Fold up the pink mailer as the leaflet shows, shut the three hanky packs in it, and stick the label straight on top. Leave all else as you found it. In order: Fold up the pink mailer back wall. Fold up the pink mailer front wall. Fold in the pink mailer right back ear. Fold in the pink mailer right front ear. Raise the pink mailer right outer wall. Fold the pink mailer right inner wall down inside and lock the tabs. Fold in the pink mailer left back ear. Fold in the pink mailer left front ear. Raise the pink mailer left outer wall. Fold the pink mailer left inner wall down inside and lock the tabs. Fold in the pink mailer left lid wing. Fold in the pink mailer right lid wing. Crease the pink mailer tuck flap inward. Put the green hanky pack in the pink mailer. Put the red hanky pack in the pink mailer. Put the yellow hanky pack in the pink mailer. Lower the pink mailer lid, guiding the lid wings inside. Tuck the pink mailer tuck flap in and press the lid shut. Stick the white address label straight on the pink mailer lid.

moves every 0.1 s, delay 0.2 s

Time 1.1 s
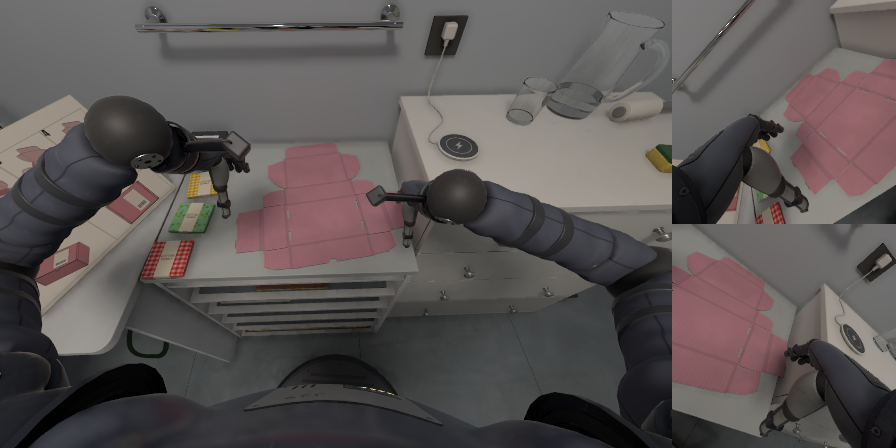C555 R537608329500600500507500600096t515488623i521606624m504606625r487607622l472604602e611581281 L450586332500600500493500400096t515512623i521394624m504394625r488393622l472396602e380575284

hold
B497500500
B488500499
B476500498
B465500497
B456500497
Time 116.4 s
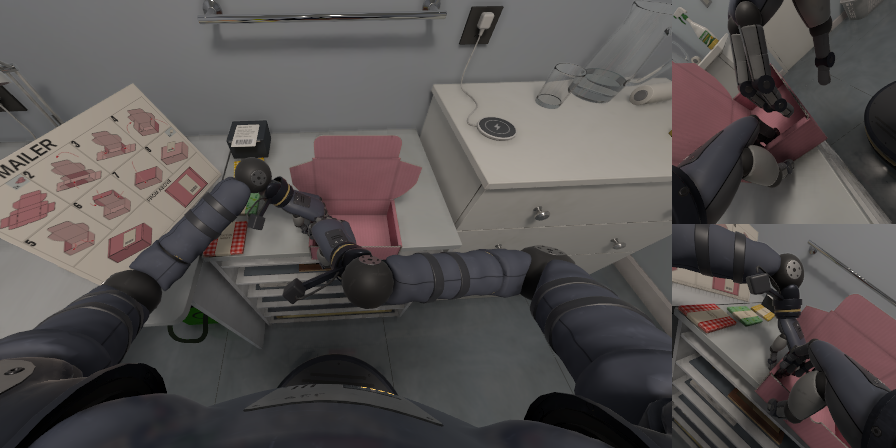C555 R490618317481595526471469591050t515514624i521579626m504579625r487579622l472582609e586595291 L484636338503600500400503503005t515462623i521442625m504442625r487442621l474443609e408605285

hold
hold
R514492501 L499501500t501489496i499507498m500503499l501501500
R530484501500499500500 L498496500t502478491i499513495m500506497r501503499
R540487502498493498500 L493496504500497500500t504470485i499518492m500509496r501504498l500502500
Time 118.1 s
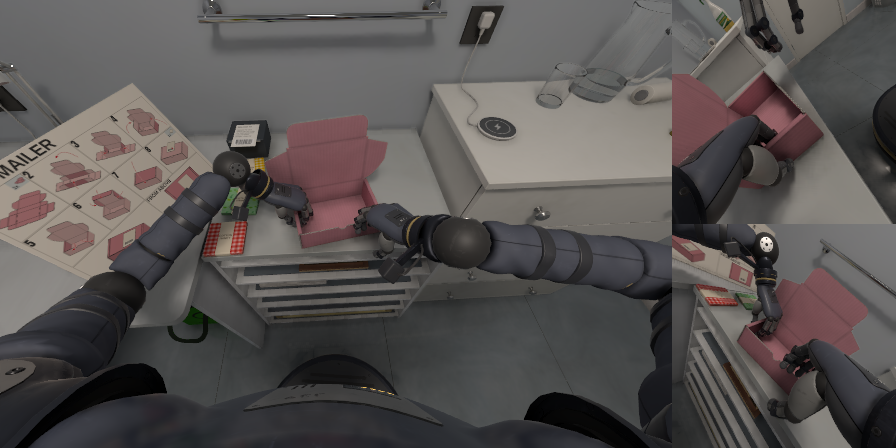C555 R517613318483598514448479583050t515514624i521579626m504579625r487579622l472582609e618574277 L473634345503600500401503490003t515461623i517442625m504443624r488444620l473446608e402603283

R500500499
R500500499
Lr500500501
hold
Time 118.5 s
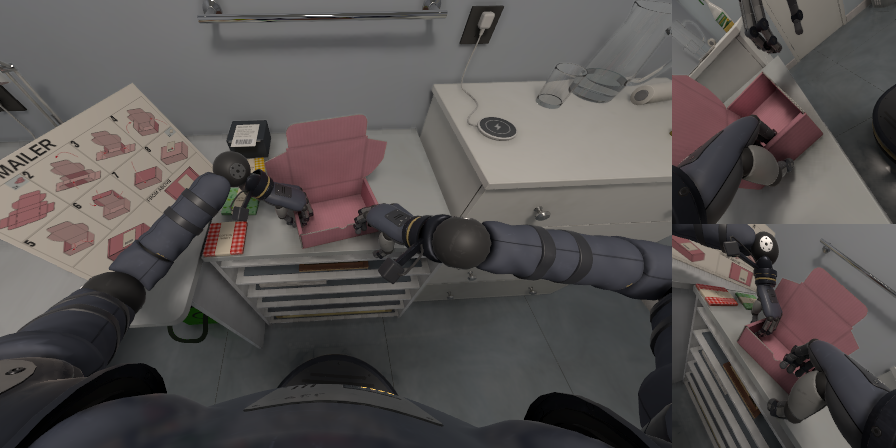C555 R517613318483598514448479583050t515514624i521579626m504579625r487579622l472582609e618574277 L473634344503600500401503490003t515461623i517442625m504443624r488444620l473446608e402603283

hold
L499500500500506500500t503471485r500503499
L498500500500512500500
L499500500500514500500
L500500500500513500500
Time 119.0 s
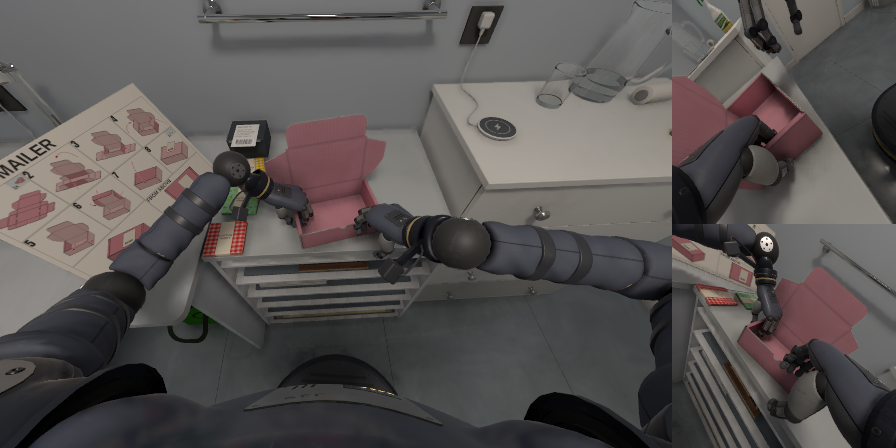C555 R517613318483598514448479583050t515514624i521579626m504579625r487579622l472582609e618574277 L473634344503600500400503496003t515460623i517441625m504443624r488445621l473446608e403602285

L500500500500508500500i503522491
L500500500500503500500
hold
hold
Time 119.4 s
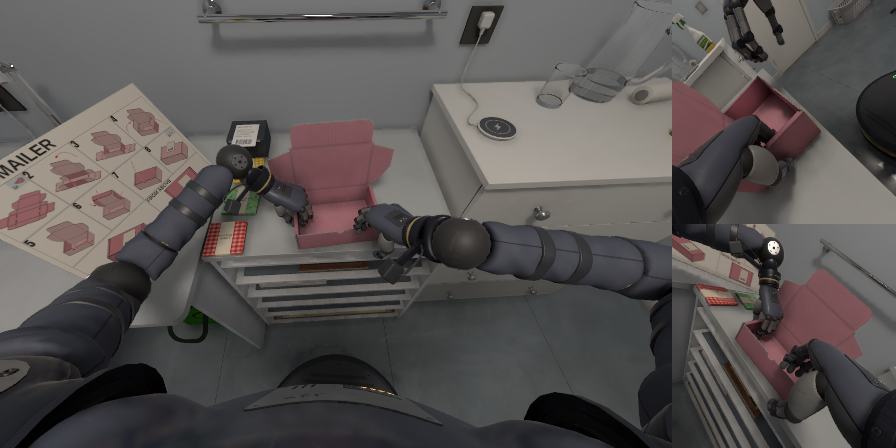C555 R517613318483598514448479583050t515514624i521579626m504579625r487579622l472582609e618574277 L473635344503600499401503511003t515460623i516442625m504444624r488446620l473446608e404601287

R495502512500494496500 Lt501478490i504519492m500506497
R490504525500487493500 L500498500t500492497i502506498m500502499
R487504530500485492500 L500488501t500501500i499499500m500499500r500499500l500499500
R487504529500485492500 L499476500t500502500i497498500m500498500r500498500l500498500
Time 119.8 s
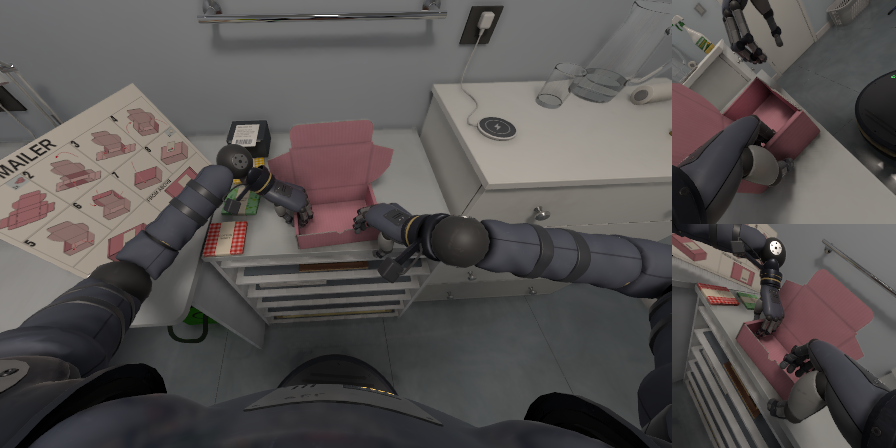C555 R516613322486598513442481580050t515514624i521579626m504579625r487579622l472582609e615572282 L473634345503600499401503511003t516461623i519441626m504444624r488446620l473446608e404601288

R489503528500485492500 L498464499t500503500i498497500m500497500r500496500l500496500
R490504528501485492500 L497459498500499500500t500504500i499496500m500496500r500496500l500495500
R490508526501485492500 L491466494497493497500t499512500i501491499m500491500r500488501l498487501
R491514524501485492500 L485477489494487495500t499511501i503493500m500491501l499488501
